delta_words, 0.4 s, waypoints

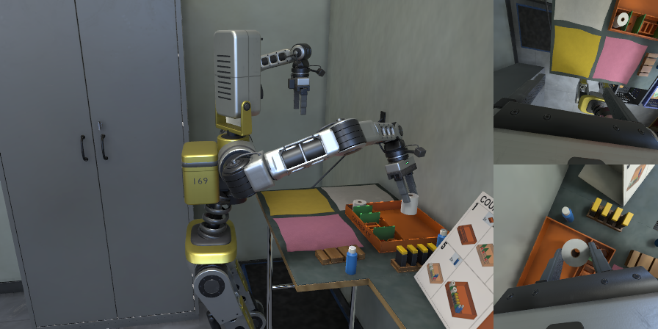R 510 506 1203, 29 92 -28, -69 0 -72, 47. L 198 286 1556, 0 100 0, 9 0 -100, 110. Base. Camera 674, 0 31 95, 100 1 0

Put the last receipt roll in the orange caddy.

R left 80 down 13 away 132 cw 28 close 5 L right 0 B500500500
